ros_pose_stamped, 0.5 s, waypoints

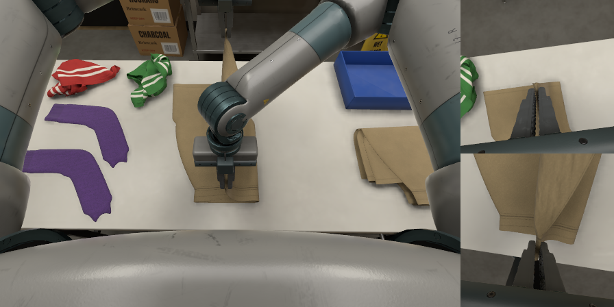R 308 11 914, -15 0 -99, 1 -100 -1, 9. L 738 13 1042, 31 0 -95, 1 -100 0, 6. Base. Head 0 63. Camera 120 0 1457, 45 0 -89, 0 -100 0
right_pose: {position: {x: 0.3079, y: 0.0106, z: 0.9141}, orientation: {x: -0.997, y: -0.004, z: 0.075, w: 0.002}}
right_gripper: {position: 0.0087}
left_pose: {position: {x: 0.7380, y: 0.0130, z: 1.0418}, orientation: {x: 0.988, y: 0.005, z: 0.156, w: 0.000}}
left_gripper: {position: 0.0062}
base: {forward: 0.0000, left: 0.0000, turn_left: 0.000}
head: {pan: 0.001, tilt: 1.097}

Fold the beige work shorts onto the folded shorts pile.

right_pose: {position: {x: 0.3069, y: 0.0154, z: 0.9062}, orientation: {x: -0.997, y: -0.006, z: 0.071, w: -0.034}}
right_gripper: {position: 0.0070}
left_pose: {position: {x: 0.7373, y: 0.0304, z: 1.0218}, orientation: {x: 0.987, y: 0.001, z: 0.155, w: 0.038}}
left_gripper: {position: 0.0072}
base: {forward: 0.0000, left: -0.0001, turn_left: 0.001}
